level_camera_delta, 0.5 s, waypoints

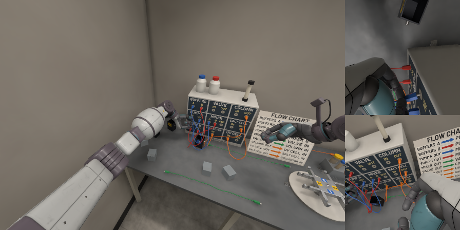R 386 401 390, -74 66 14, 51 41 75, 6, tips 24 39 133, 26 77 135, 9 54 93. L 151 575 720, 98 15 13, 14 -99 9, 0, tips 26 -48 134, 28 -64 136, 9 -56 78. Base. Camera 1537, 0 58 82, 100 0 0

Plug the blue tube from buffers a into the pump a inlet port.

R500500500500500500501t500500500i500500500m500500500 L487499506500500500501t503474483i505523482m500500500 B500500500
